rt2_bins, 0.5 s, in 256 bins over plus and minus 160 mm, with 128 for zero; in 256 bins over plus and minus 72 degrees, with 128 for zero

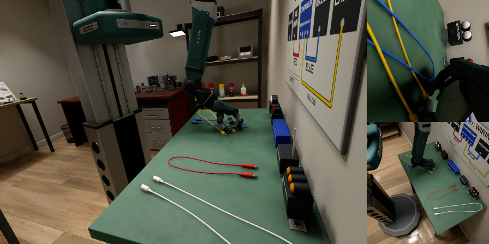R 464 123 1, 41 -31 -86, 60 80 0, 0, tips 15 36 104, 19 58 106, 6 43 66. Base. Camera 716 -505 298, -58 74 -33, 81 57 -12

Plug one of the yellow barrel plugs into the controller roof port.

0 129 128 142 121 130 135 255 128 128 128 128 128 128 128 130 126 128 128 128
